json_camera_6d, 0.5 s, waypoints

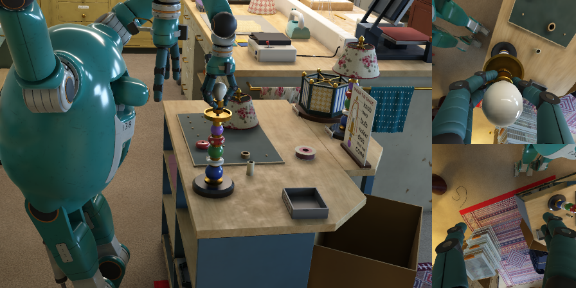R -112 -133 1226, -5 91 42, 11 -41 90, 126, tips 0 -75 146, 12 74 147, -12 74 147. L 9 -126 1682, -6 91 42, 87 -16 46, 22, tips 0 20 145, 12 -19 146, -12 -19 146. Base. Camera 1651, 6 -91 -42
{"right": {"position": [-0.112, -0.133, 1.226], "rotation": [-0.992, -0.098, 0.082, 0.115, -0.411, 0.904], "gripper": 0.126, "thumb": [0.000, -0.075, 0.146], "index": [0.012, 0.074, 0.147], "middle": [-0.012, 0.074, 0.147]}, "left": {"position": [0.009, -0.126, 1.682], "rotation": [-0.485, -0.394, 0.781, 0.872, -0.157, 0.463], "gripper": 0.022, "thumb": [0.000, 0.020, 0.145], "index": [0.012, -0.019, 0.146], "middle": [-0.012, -0.019, 0.146]}, "base": [0.000, 0.000, 0.000]}

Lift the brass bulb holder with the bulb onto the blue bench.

{"right": {"position": [-0.112, -0.133, 1.226], "rotation": [-0.992, -0.098, 0.082, 0.115, -0.411, 0.904], "gripper": 0.126, "thumb": [0.000, -0.075, 0.146], "index": [0.012, 0.074, 0.147], "middle": [-0.012, 0.074, 0.147]}, "left": {"position": [0.010, -0.135, 1.678], "rotation": [-0.485, -0.395, 0.780, 0.872, -0.157, 0.463], "gripper": 0.007, "thumb": [0.000, 0.002, 0.138], "index": [0.012, -0.006, 0.142], "middle": [-0.012, -0.005, 0.141]}, "base": [0.000, 0.000, 0.000]}
